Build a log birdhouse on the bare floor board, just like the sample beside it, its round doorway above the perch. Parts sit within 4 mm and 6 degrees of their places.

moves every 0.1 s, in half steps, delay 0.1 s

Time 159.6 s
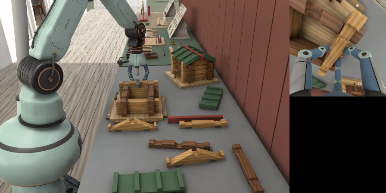C526 R487623552501600496502504600044t500465647i524514646m476514646e447501506

Ri504502501m496502501
hold
R500498500
hold
hold
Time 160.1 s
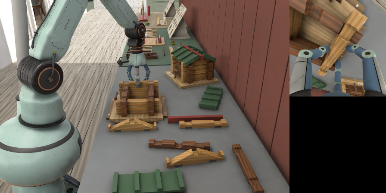C526 R487622552501600496502504600049t500467647i528516647m472516647e447500506

hold
R500480500
R502462497
R512456489
R527462477497500501500t500506500i495497500m504497500
R552476455
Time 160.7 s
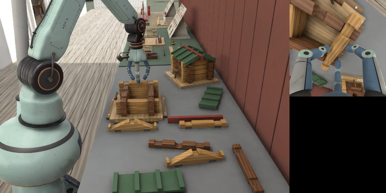C526 R490614550501600495502505600046t500469647i527516647m473516647e445497502

R575492434496500502500t500506500i495497500m504497500
R588504419494500501500t500502499i498499499m502499499
R595512414494500498500t500505498i494496498m507496498
R591522417494500498500t500502499i498499499m502499499
R591530417493500500500t500504499i495497498m505497498
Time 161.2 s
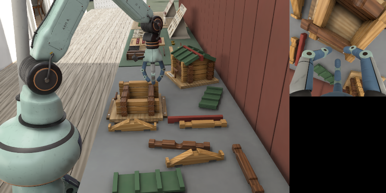C526 R510614531500600492502508600031t500476646i520512646m479512646e455501496

R590538418t500506498i492496497m507496497
R592544419496498499500
R589546420494498498500t500498502i502501502m498501502
R585546422494500498500t500494503i507504504m494504504
R576540433i507504503
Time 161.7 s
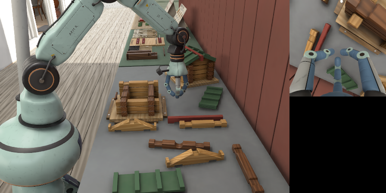C526 R534625509499599487501513599023t500479645i516509645m484510645e472513492

R562532443497500498500m497502501
R544524459
R528516476497500498500
R514508490
hold
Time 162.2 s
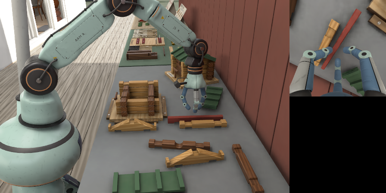C526 R547632497499599484501516599032t500476647i521512647m479512647e479521489

hold
hold
R498512499500498500500
R497524498
R498534496
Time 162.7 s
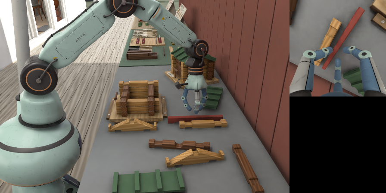C526 R547634497500599484501516599033t500476647i521512647m479512647e480522489

R499538497t500506500i496497500m504497500
R498532499
R498522499t500506500i495497500m504497500
R500510500t500501500i495497500m505497500
R500504500i495497500m500500499
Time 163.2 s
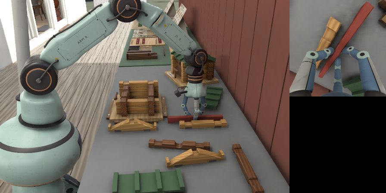C526 R547641497500599484500516599023t500480647i517510647m483510647e482525490

Ri495497500m499500500
Ri494496499
Ri494496499
Ri494495499
Ri494495499
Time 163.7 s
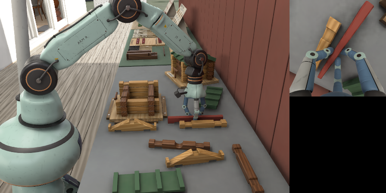C526 R547641497500599484500516599021t500479648i511508648m483510647e482525490

R500500500t500502499i494495499
Rt500504499i497496498m501499500
Rt500507497i494494495m506497497
Rt500511496i490492493m510495496
Ri490491493m509495496
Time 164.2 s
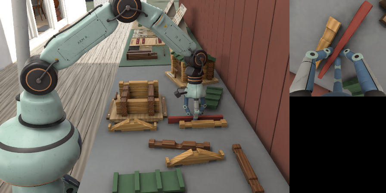C526 R547641497500599484500516599015t500479647i507507647m486508646e482525490

Rt500510496
Rm503497498
R500496500i494491495m502497498
R500482500
R500466500
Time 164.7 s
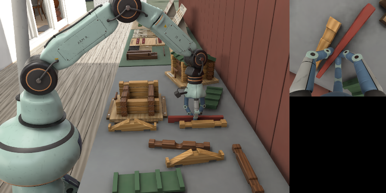C526 R547640497500599484500516599011t500480647i504508646m490507644e481524489

R505456503i495490495
R512458508500498500500
R522480517500496500500
R531506525503494499500
R526522522i496489495m501496499
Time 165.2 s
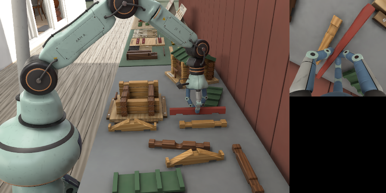C526 R551633499500599485498515599011t500480647i504508646m490507644e481524490

R516524513500498500500
R508514506500498500500
hold
hold
hold
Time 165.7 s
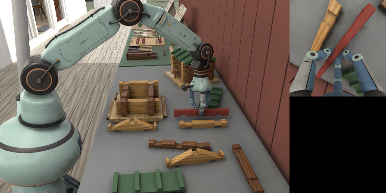C526 R554636502500599485497515599012t500480647i504507646m489507644e483528491

R497510501501498498500
R496518499
R496520499t500510495i497488495m501497499
R496518499
R498514499
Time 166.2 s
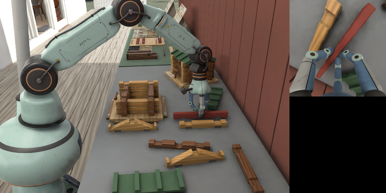C526 R553640502501599486496514599012t500480647i505507646m490507644e484529491

R500508500
R500504500
hold
hold
Rt500506498i498495498m500499500
Rt500501500i499500500m501500500
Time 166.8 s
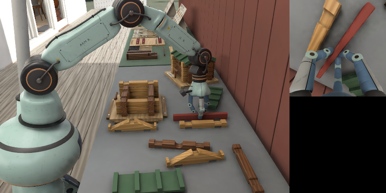C526 R553642502501599486496514599012t500479647i505507646m490507644e484530491

Rt500498500i502501500m498501500
Rt500496500i504502500m496502500
Rt500490499i516507500m489506501
Rt500491499i519507500m489505501
Rt500498500i514505501m491504502
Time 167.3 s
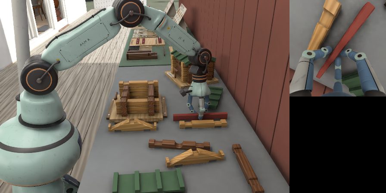C526 R553642502501599486496514599033t500470647i517513646m481512645e484530491

Rt500502500i507502501
hold
hold
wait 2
R500480500
R501462498
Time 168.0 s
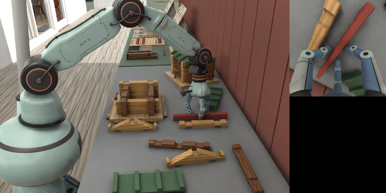C526 R553641502501599486496514599039t500472647i524514647m477513646e484529491

R502456487504500501500
R502460472509502501500t500495500i506502500m494503500
R504476450513504502500
R505492434516504501500i504502500
R503502445514504500500
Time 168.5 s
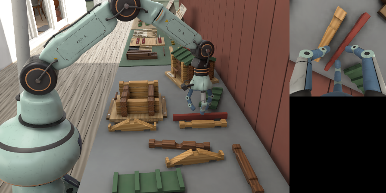C526 R554632494501600493498507600049t500467647i528516647m472516646e482523483

R504502462512504501500
R502500482
hold
hold
hold
R499514502
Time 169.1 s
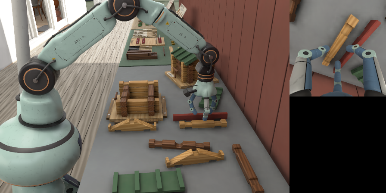C526 R554632487500600500500500600051t500467647i529517647m471516646e482522480

R499528502
R500538500
R500540500t500505500i496497500m504498500
R498532499
R498522499t500505500i495497500m504498500
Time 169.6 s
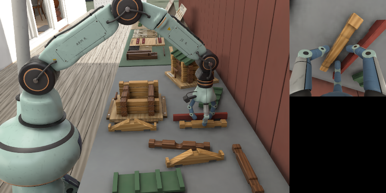C526 R554641487500600500500500600046t500469647i527515647m472516646e485527480

R500510500t500505500i495498500m504498500
Rt500505500i495498500m504498500
Rt500501500i495497500m504498500
Ri500499500m504498500
Rm504497500
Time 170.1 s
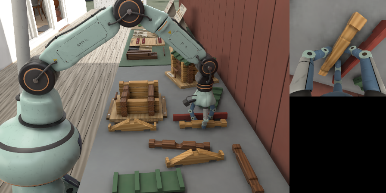C526 R554643487500600500500500600035t500473647i521513647m478513647e485527480

Rm504497500
Rm505497500
Rm505496500
Rt500504499i497498499m503497499
Rt500508497i492495497m505495496
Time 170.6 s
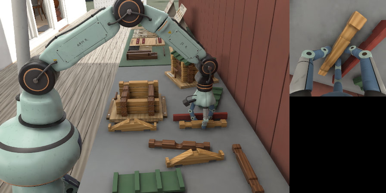C526 R554643487500600500500500600033t500473647i522513647m482512648e485527480

Rt500510496i489494495m508493494
Ri492494496
Ri497495498m504494497
Rt500509497i501495500m502493499
R500496500i501494500m501493499
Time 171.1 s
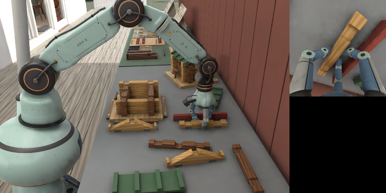C526 R554643487500600500500500600025t500474647i515511644m487511644e485527480

R496480502
R488460504
R464438514i496496497m504495497
R437422526499500502500
R417416534497500501500
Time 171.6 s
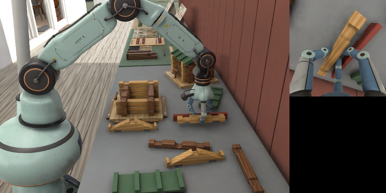C526 R548632490500600500500500600025t500473647i515511644m487511645e477516481

R410424538
R407434539
R404446539498500503500
R397470542
R387490547498500503500
